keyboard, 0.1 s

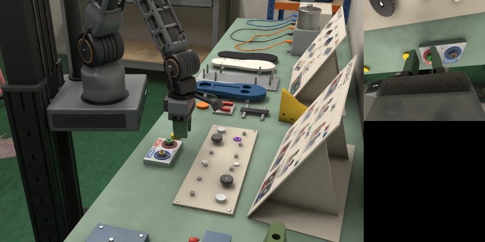R -3 557 1020, 0 100 -1, -24 -1 -97, 29. Base. Camera 1469, 0 46 89, 100 1 0

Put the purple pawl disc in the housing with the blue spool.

> d20 r1 w6 e1
